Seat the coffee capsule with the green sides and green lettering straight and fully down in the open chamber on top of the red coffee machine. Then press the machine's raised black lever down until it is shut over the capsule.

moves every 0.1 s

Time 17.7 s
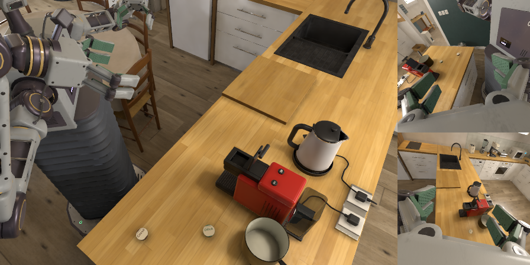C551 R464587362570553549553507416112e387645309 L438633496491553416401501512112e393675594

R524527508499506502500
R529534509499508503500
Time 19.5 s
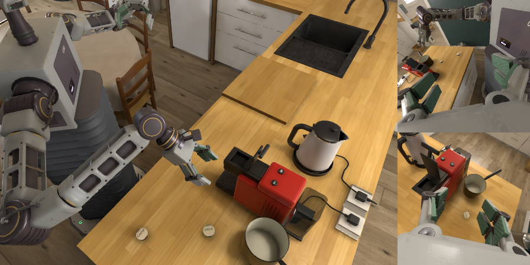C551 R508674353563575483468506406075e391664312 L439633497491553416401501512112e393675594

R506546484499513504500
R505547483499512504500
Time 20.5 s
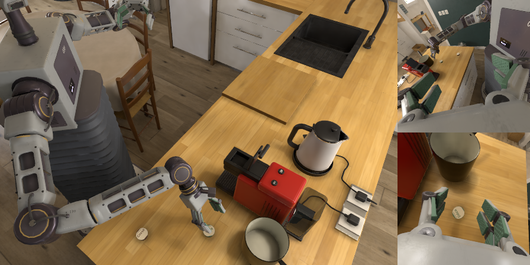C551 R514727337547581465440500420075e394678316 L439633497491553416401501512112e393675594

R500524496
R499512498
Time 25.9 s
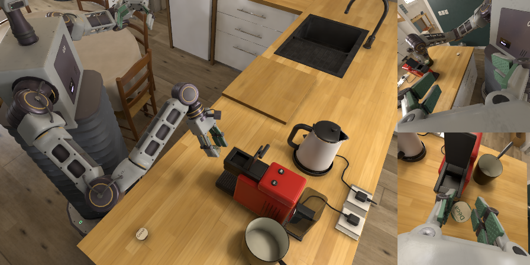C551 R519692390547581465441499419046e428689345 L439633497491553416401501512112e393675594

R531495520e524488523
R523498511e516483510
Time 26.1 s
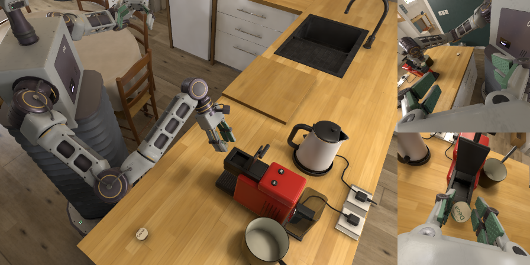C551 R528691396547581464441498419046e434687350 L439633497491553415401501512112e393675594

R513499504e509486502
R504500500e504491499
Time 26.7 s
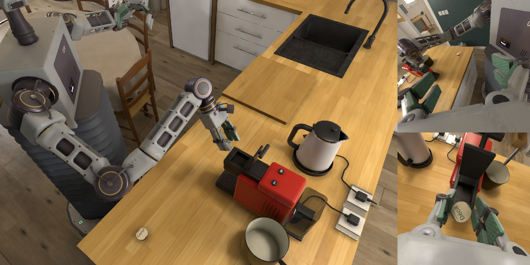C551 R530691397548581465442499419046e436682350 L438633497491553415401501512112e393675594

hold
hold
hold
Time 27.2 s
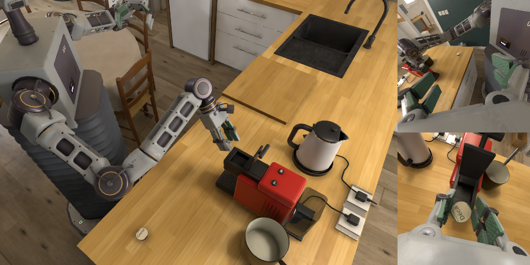C551 R530691396548581465442499419046e436682350 L439633497491553415401501512112e393675594

hold
R500498500
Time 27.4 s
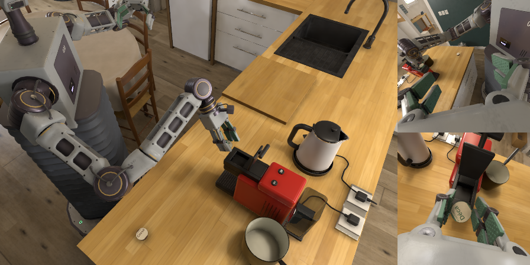C551 R530691396548581465442499419046e436682349 L439633497491553415401501512112e393675594

R505498496e503493500
R511497491e504485496
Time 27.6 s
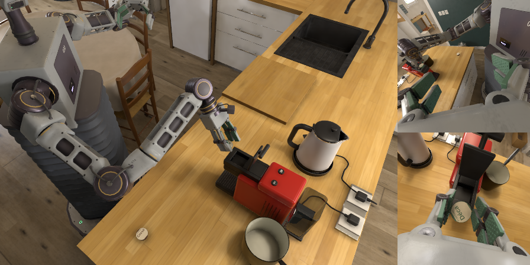C551 R531691396548581465442499419046e436681349 L439633497491553415401501512112e393675594

R519496485501501500500e505479494
R524497482e506477495
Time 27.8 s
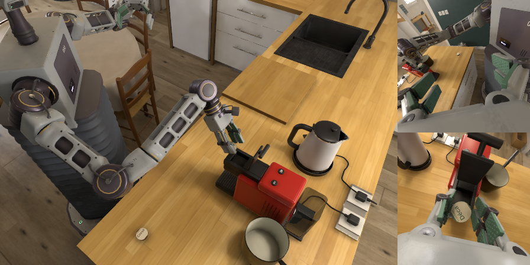C551 R535691392547581465441499419046e437676348 L439633497491553415401501512112e393675594

R522503483e504483497
R516510487501499499500e501493498
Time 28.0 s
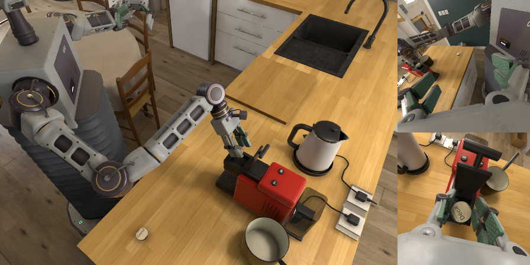C551 R541692389547581465441499419046e438672347 L439633497491553415401501512112e393675594

R507513493
R501513498
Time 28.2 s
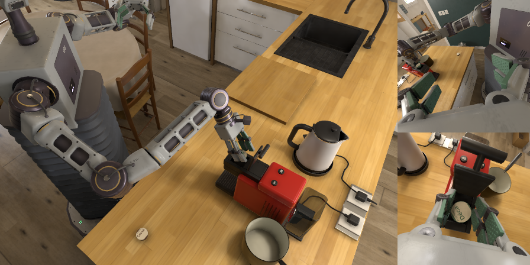C551 R543695387548581466441500419046e437672346 L439633497491553415401501512112e393675594

R499511500
R498509500
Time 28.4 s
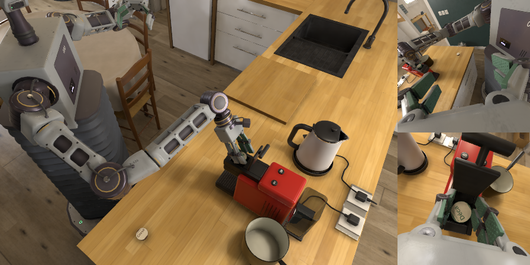C551 R543698387548581466442500419046e437673346 L438633497491553415401501512112e393675594

R498505500
hold
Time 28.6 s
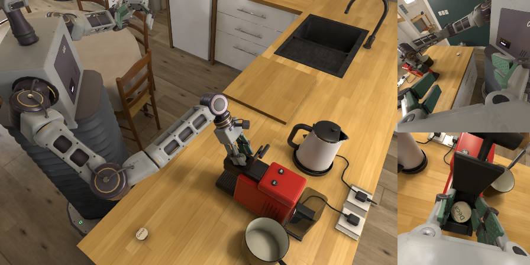C551 R543699387548581466442500419046e436674345 L438633497491553415401501512112e393675594

R499499501
hold
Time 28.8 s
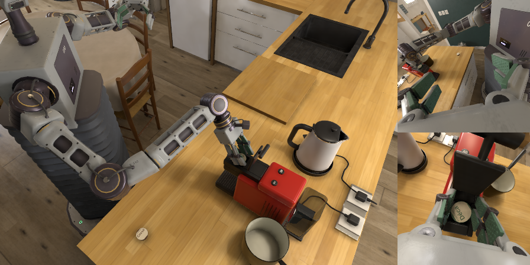C551 R543700387548581466442500419046e437674345 L439633497491553415401501512112e393675594

hold
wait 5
R499498500500500500514
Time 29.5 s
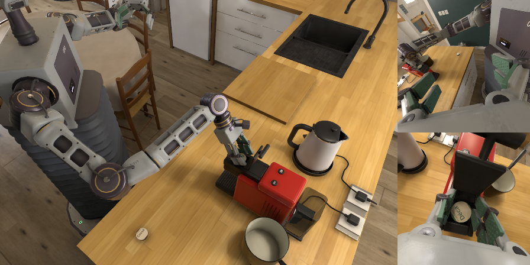C551 R543700387548581466442500419046e437674346 L439633497491553415401501512112e393675594

hold
hold
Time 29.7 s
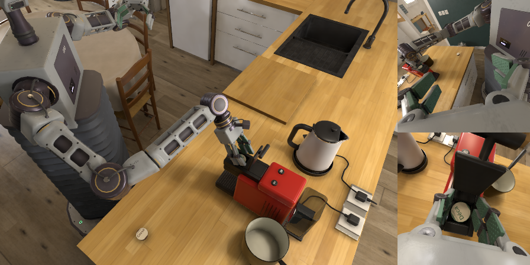C551 R543699387548581466442500419057e437674346 L439633497491553415401501512112e393675594

hold
R498494500
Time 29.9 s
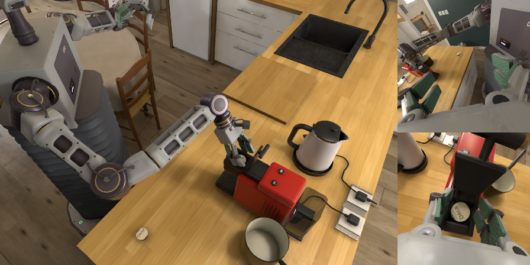C551 R543699387548581466442500419060e437674346 L439633497491553415401501512112e393675594

R498487500
R499475500
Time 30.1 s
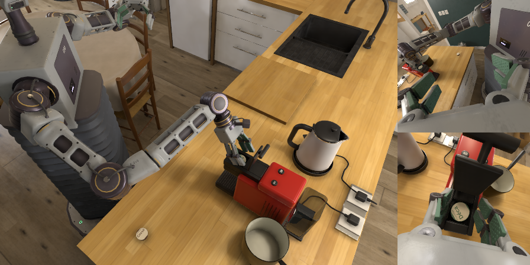C551 R543697387548581466442500419060e437673346 L439633497491553415401501512112e393675594

R500464500
R501458499
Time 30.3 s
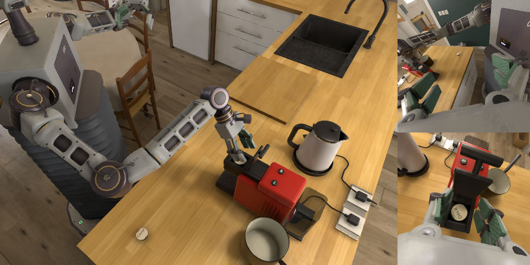C551 R543690387548581466442500419060e438671346 L439633497491553415401501512112e393675594

R501457498
R501463498e508479505
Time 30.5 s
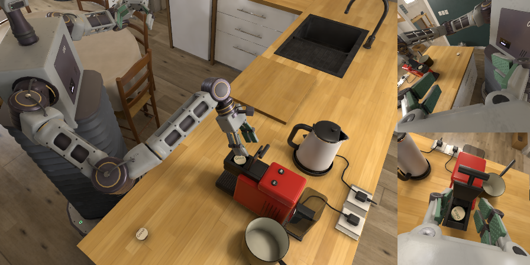C551 R544681386548581466442500419060e440667347 L439633497491553415401501512112e393675594

R500473499e506480503
R500483498
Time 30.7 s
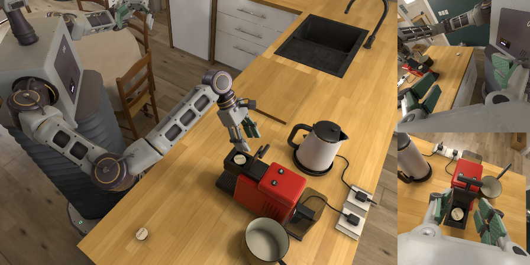C551 R544675386548581466442500419060e441662347 L439633497491553415401501512112e393675594

R499493499
hold
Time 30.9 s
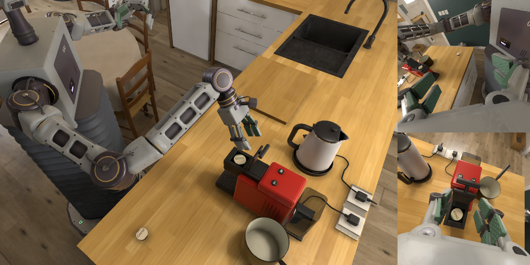C551 R544673386548581466442500419060e441662347 L438633497491553415401501512112e393675594

hold
hold
R505493495500500499462
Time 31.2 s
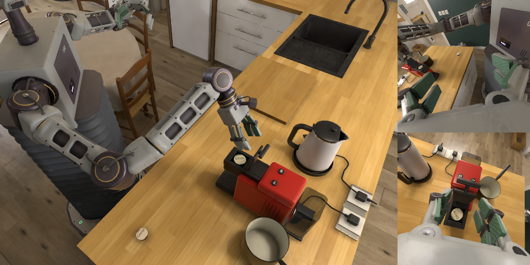C551 R544674386548581466442500419060e441662347 L439633497491553415401501512112e393675594

R513487489499500498500
R523484482498500496500
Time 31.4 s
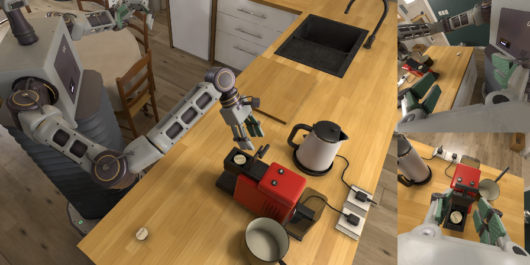C551 R547671384549580465442500419050e442660348 L438633497491553415401501512112e393675594

R531484477497500495500
R529489478497500496500
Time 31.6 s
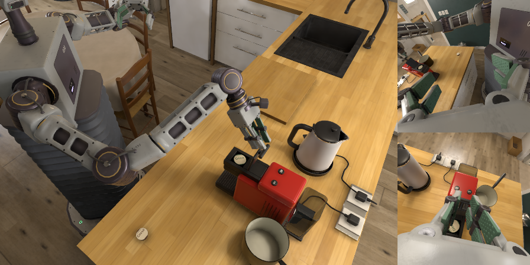C551 R554668379551578463441500419022e443658350 L438633497491553415401501512112e393675594

R523495482497500497500
R518500486498500497500
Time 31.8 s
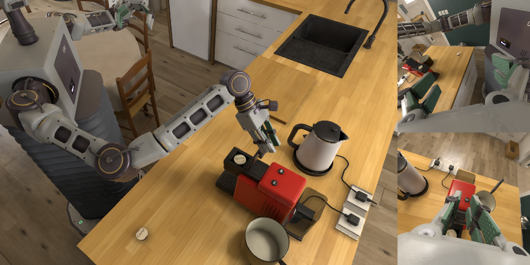C551 R560667374552576462441500419022e444657352 L439633497491553415401501512112e393675594

R513504490
R505509495
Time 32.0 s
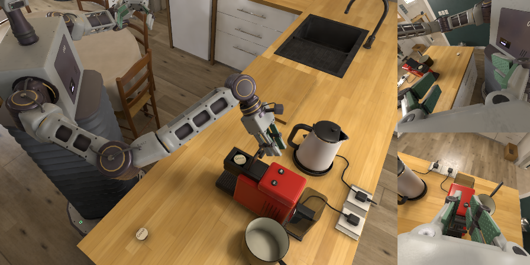C551 R563668372553575461441500419022e445657353 L439633497491553415401501512112e393675594

R498512501
R490509506500500500500
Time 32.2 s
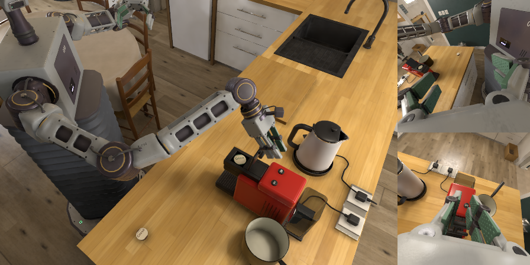C551 R564671372553575461441500419022e445658352 L439633497491553415401501512112e393675594

R483503511
R475499516501500501500
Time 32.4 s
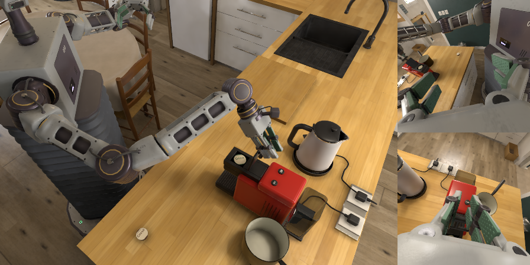C551 R560672374554575461441500419022e443659351 L439633497491553415401501512112e393675594

R470502521502500502500
R469508522502500503500
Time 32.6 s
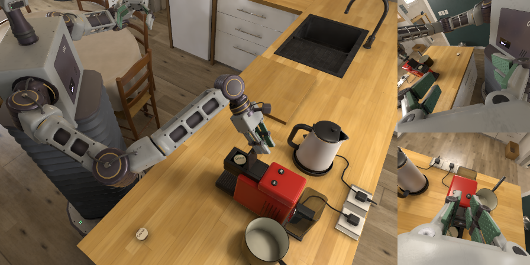C551 R556672377553576462441501419022e442660348 L438633497491553415401501512112e393675594

R470513521502500503500
R472519519502500503500
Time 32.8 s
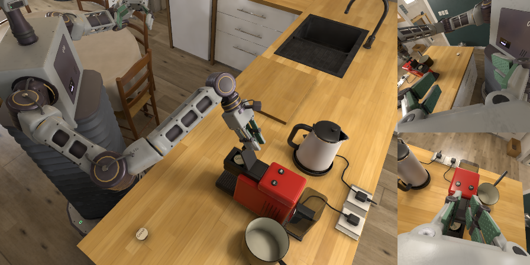C551 R548675383552577463442501419022e440662347 L438633497491553415401501512112e393675594

R474523518502500503500
R477528516502500503500
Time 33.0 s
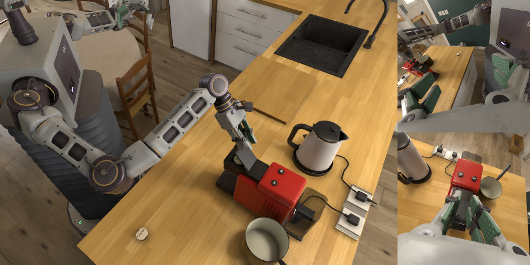C551 R542680387550579464442501419022e439665345 L439633497491553415401501512112e393675594

R480530512502501503500
R486528509
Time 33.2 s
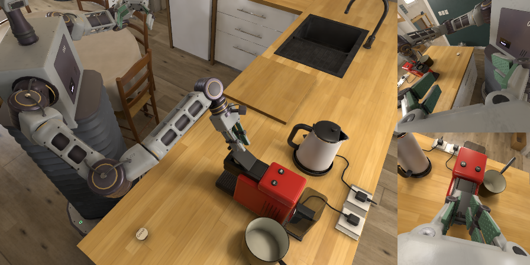C551 R538687390549580465441501419022e437668344 L439633497491553415401501512112e393675594

R490524506501500502500
R494518504
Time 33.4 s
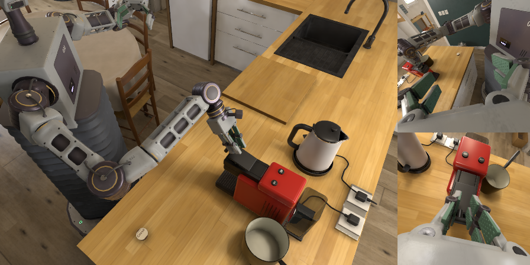C551 R537691391548581466441501419022e436670344 L439633497491553415401501512112e393675594

R496512502
R498506501
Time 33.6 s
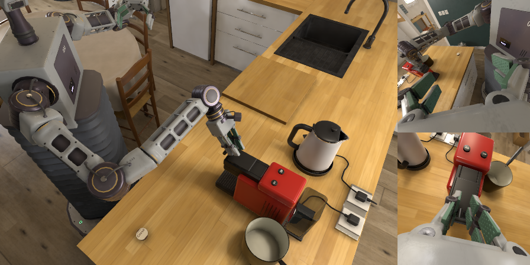C551 R536695392547581466441500419022e436671344 L439633497491553415401501512112e393675594

hold
hold
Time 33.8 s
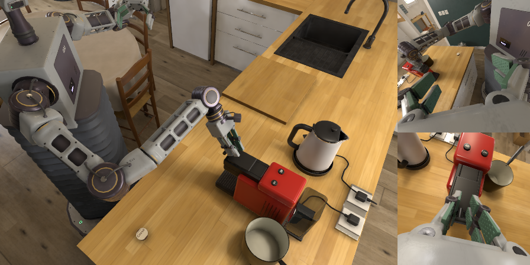C551 R536696392547581466441500419022e436671344 L439633497491553415401501512112e393675594

R498498500
R498497500
R498491501
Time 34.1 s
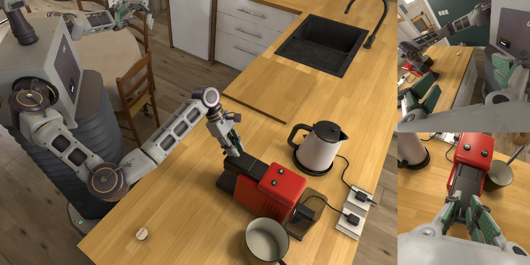C551 R536696392547581466441500419022e436671343 L439633497491553415401501512112e393675594

R496483502500500501540
R492474505500500501540
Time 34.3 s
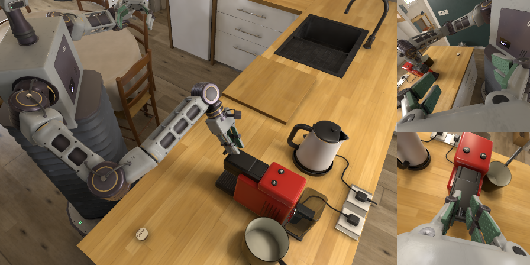C551 R535692392547582466441500419026e436670344 L439633497491553415401501512112e393675594

R487467508500500500540
R482463512500500500540e506485503
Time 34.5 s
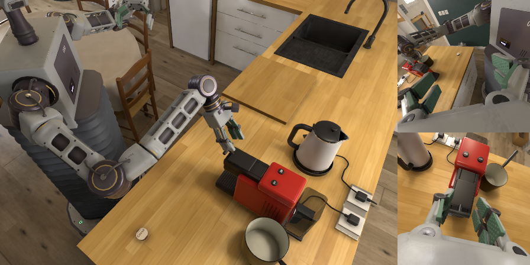C551 R532685395547582466441500419062e437668344 L439633497491553415401501512112e393675594

R478462514500500500540e506477501
R478465514500500500540e505475500
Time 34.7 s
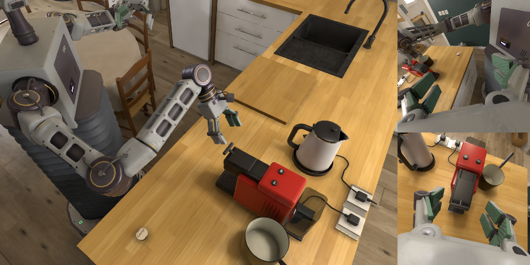C551 R527677398547581466442500419098e438663344 L439633497491553415401501512112e393675594

R479471513e504474500
R484479510e504478502
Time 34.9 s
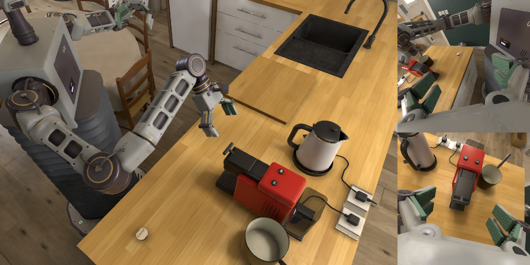C551 R523671401547581466442500419112e439658343 L438633497491553415401501512112e393675594

R489486507e502486501
R494493503
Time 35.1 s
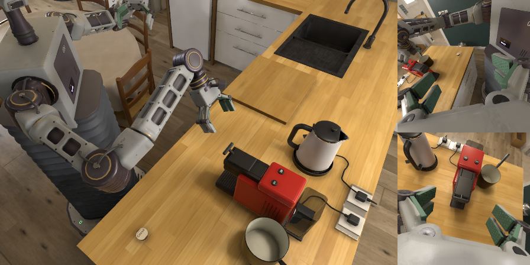C551 R522669402547581466442500419112e439654343 L438633497491553415401501512112e393675594

hold
hold
